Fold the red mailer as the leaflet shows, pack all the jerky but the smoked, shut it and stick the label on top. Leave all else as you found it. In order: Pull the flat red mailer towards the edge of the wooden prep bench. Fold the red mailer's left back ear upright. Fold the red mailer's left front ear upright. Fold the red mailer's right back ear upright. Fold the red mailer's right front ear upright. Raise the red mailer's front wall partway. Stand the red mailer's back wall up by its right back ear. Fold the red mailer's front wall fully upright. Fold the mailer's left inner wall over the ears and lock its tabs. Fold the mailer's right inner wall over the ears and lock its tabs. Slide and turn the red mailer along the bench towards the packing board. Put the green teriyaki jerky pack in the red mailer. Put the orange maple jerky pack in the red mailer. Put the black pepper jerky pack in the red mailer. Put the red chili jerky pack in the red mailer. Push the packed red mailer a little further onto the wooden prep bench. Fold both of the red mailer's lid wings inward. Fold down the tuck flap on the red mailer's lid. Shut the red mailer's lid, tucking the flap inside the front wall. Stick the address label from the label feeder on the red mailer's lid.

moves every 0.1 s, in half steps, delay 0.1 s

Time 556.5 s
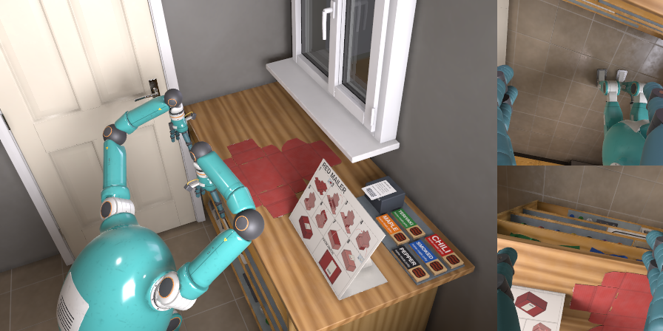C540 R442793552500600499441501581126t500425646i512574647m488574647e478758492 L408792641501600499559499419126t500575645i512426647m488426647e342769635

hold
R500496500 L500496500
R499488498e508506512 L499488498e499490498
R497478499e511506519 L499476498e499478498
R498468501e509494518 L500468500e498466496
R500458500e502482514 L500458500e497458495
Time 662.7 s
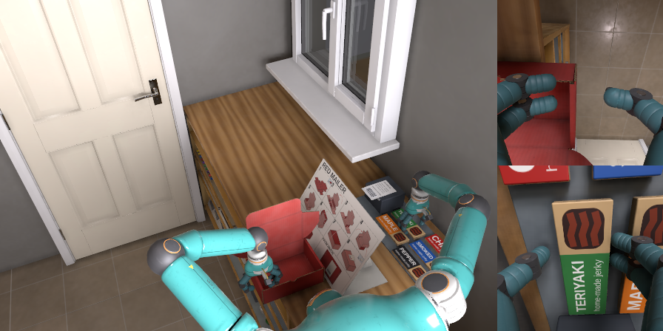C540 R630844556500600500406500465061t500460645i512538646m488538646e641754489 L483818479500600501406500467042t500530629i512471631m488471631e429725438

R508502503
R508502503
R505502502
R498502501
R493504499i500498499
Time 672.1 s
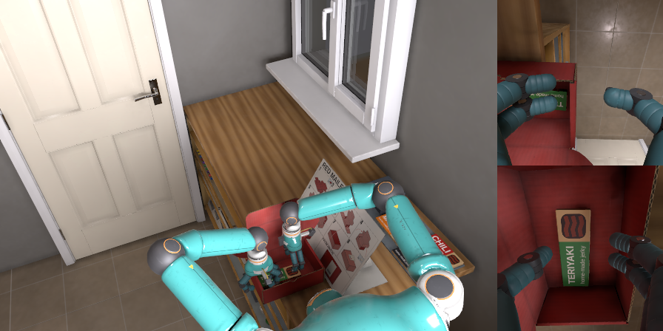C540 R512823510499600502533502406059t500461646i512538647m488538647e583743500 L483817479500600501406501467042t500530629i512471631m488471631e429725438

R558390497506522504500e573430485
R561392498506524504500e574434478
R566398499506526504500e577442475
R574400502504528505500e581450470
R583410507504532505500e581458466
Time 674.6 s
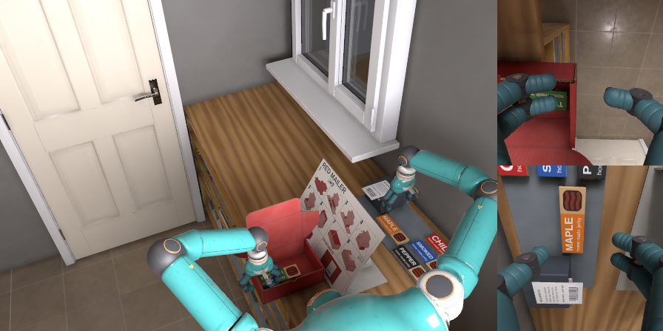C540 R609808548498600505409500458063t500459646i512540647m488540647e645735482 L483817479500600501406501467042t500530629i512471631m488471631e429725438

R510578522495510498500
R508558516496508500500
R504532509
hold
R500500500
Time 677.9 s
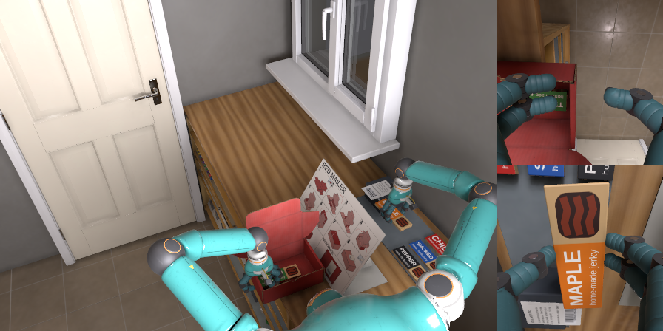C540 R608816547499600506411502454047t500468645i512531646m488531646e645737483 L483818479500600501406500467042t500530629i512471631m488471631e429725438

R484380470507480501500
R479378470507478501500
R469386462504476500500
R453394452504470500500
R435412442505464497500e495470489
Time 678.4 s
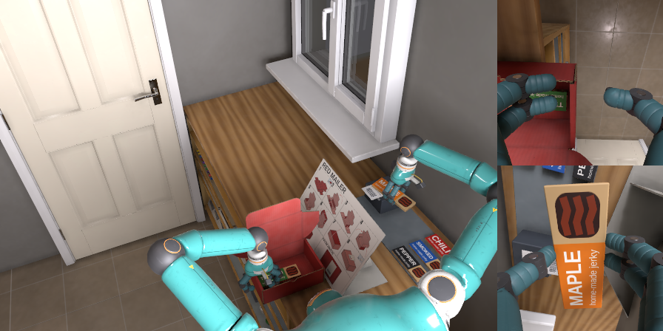C540 R602782539496599512422505438047t500468645i512531646m488531646e651727474 L483818479500600501406500467042t500530629i512471631m488471631e429725438

R421432436505462496500e484468499
R407454431502458495500e472470511
R398476431501456493500e463474520
R391494439501454493500e448478531
R385508449502452495500e436478537
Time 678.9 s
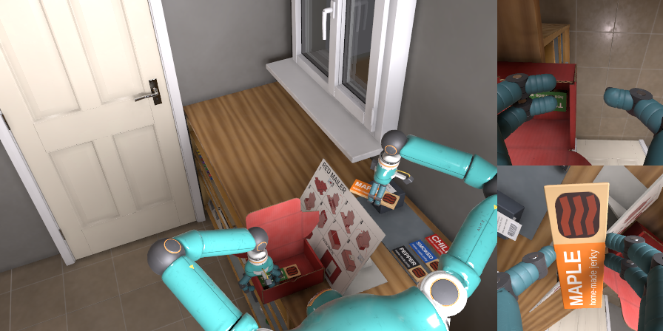C540 R580766521495599515451511413047t500468645i512531646m488531646e645719474 L483818479500600501406500467042t500530629i512471631m488471631e429725438

R383526458499452494500
R384538466499454494500
R387550476499458494500
R391560481499460494500e406510545
R397570483498462496500e405516538
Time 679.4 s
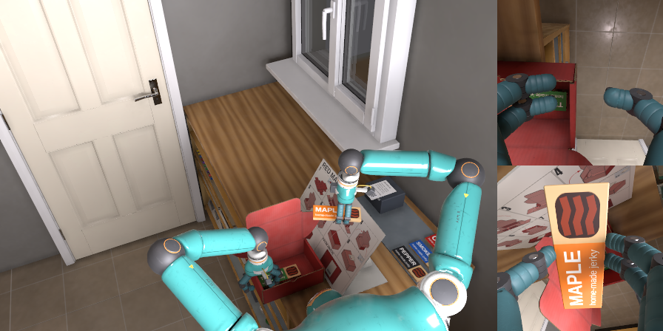C540 R548773511496599513493513401047t500468645i512531646m488531646e623717487 L483818479500600501406500467042t500530629i512471631m488471631e429725438

R403580486496466495500
R411588489494472496500
R421598493494476496500
R429604496492482497500e420556523
R435606498492486497500e421560515
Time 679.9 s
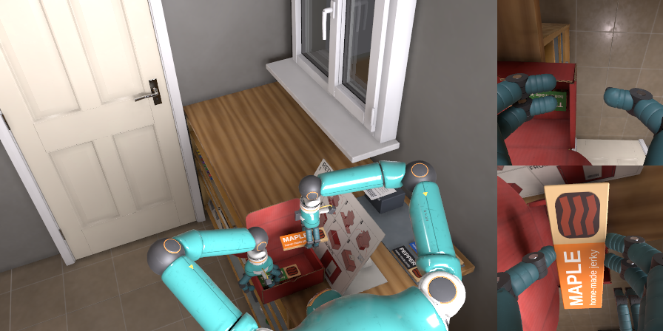C540 R523796507498600507524507403047t500468645i512531646m488531646e597726497 L483818479500600501406500467042t500530629i512471631m488471631e429725438

R441608502494486496500e427568510
R449606504495488498500e435570507
R465602515496494500500e451568504
R480594523e468562502
R491578522
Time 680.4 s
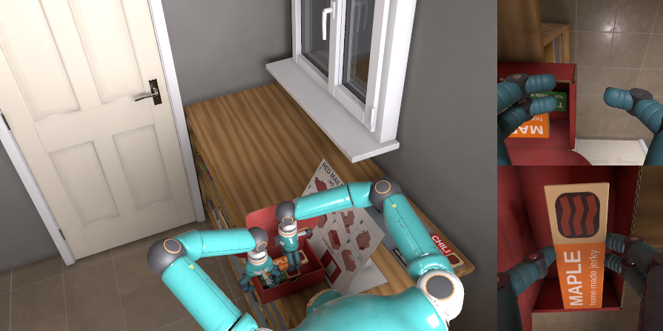C540 R508826508500600500535499406047t500468645i512531646m488531646e578745499 L483818479500600501406500467042t500530629i512471631m488471631e429725438

R495570513
R497548508
R499530503
R500514500
Rt500508498i500493499m500494499
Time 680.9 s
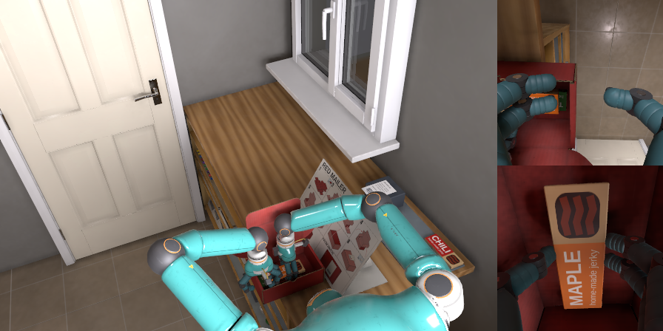C540 R506842511500600500535500406047t500468645i512531646m488531646e575756499 L483818479500600501406500467042t500530629i512471631m488471631e429725438

Rt500503500i500498500m500498500
Rt500499500i500501500m500501500
Rt500498500i500502500m500502500
Rt500497500i500503500m500503500
Rt500496500i500504500m500504500
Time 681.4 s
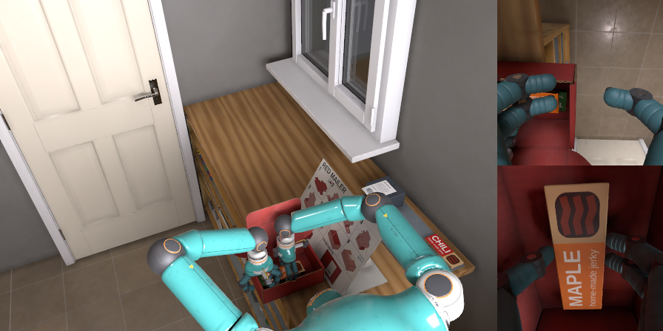C540 R506842511500600500535500406051t500465646i512533646m488533646e574756499 L483818479500600501406500467042t500530629i512471631m488471631e429725438

Rt500497500
Rm500503500
hold
Ri500501500
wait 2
R501478497
R502450495t500498500i500502500m500502500
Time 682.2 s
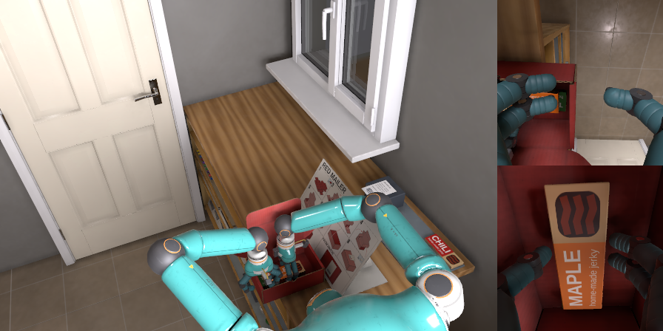C540 R506842511500600500535500406058t500462646i512537646m488537646e575756499 L483818479500600501406500467042t500530629i512471631m488471631e429725438

R507418488e518442500
R517398481502502499500e529428500
R533390485503510501500e548424499
R548392493504518503500e564426496
R556392498506522504500e571428491
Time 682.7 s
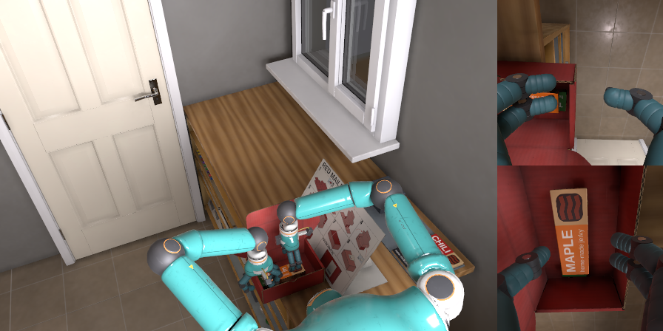C540 R510820508499600502532502405061t500460646i512538646m488538646e582741500 L483818479500600501406501467042t500530629i512471631m488471631e429725438

R558392497507522506500e573432485
R564398499506524504500e575438480
R569402500506526504500e577444475
R576406506504530505500e581452470
R586416508502534504500e587462468
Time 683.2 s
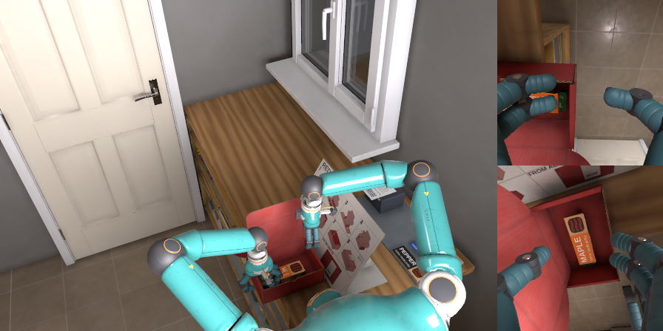C540 R527791508496599510509510401061t500460646i512538646m488539646e603722495 L483817479500600501406501467042t500530629i512471631m488471631e429725438

R594424511502536504500e589472464
R598434515503538505500e591480459
R604442519501540506500e591488454
R610452521498542505500e589498453
R614466521498544505500e586508452
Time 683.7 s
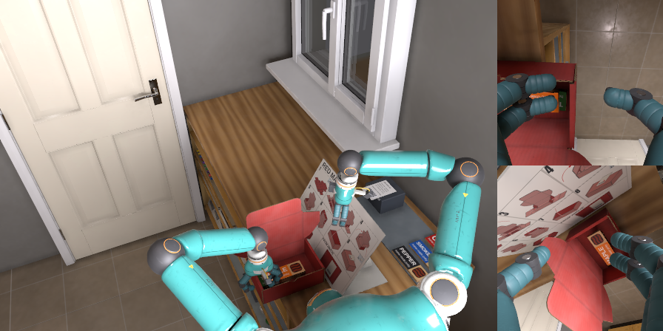C540 R553771511494599514474512404061t500460646i512538646m488539646e628715484 L483817479500600501406501467042t500530629i512471631m488471631e429725438

R616476520498544505500e584514449
R618490519498544505500
R620502518498544505500
R616524516498542505500
R607540515497540504500
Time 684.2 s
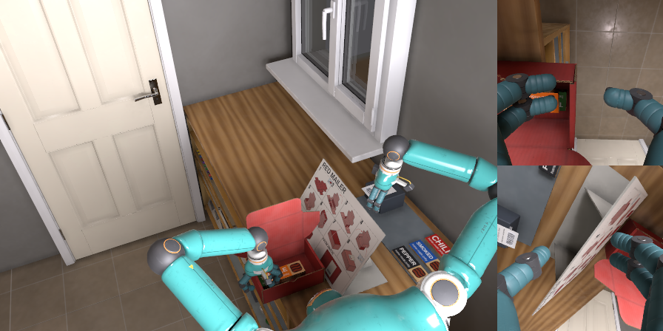C540 R585766517494599514436507423061t500460646i512538646m488539646e651721470 L483817479500600501406501467042t500530629i512471631m488471631e429725438

R591560510495536503500
R575576504494532501500 L500500500
R555588498494526501500
R536592496493520499500
R522594494492516497500
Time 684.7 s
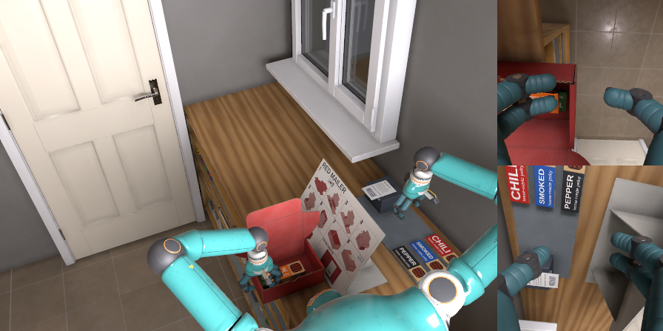C540 R608783518496599511415502447061t500460646i512538646m488539646e663729459 L483818479500600501406501467042t500530629i512471631m488471631e429725438

R512596492495512498500
R508596489495510498500
R508594489493510499500e490506516
R508592489493510499500
R507588492493510499500
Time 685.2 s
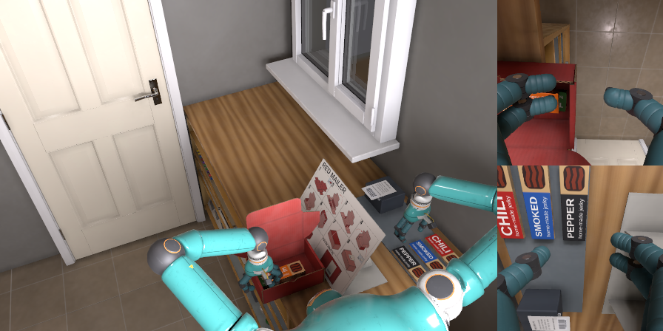C540 R612810516498600505409501458061t500460646i512538646m488539646e663733461 L483818479500600501406500467042t500530629i512471631m488471631e429725438

R506578490495510498500
R506558493496506497500
R503530496497504499500
hold
R500500500
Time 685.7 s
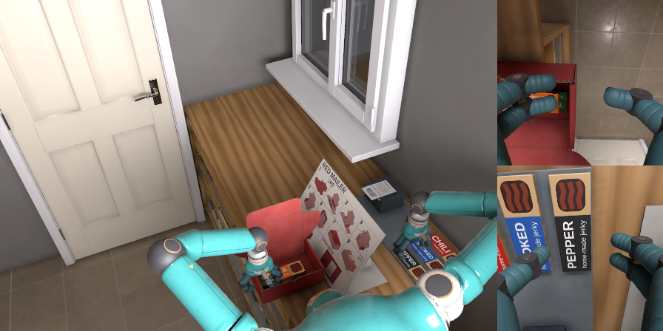C540 R614827513500600500406500465061t500460646i512538646m488539646e661736466 L483818479500600501406500467042t500530629i512471631m488471631e429725438

hold
R502502499t500499500i500501500m500501500
R505516502
R508532503
R508542503
R505548502
